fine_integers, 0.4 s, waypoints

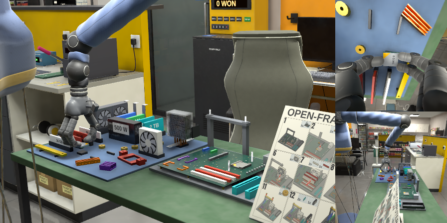R 578 -44 44, -4 2 -100, -95 32 5, 30, tips 0 -28 159, 15 25 160, -15 25 160. Base. Camera -961 -948 577, 91 34 -24, 34 -94 -4
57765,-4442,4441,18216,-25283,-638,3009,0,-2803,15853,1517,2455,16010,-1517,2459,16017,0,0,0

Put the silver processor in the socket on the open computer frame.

57697,-4253,5241,20415,-23372,-577,1533,0,-2445,15725,1517,2138,15899,-1517,2148,15904,54,9,9
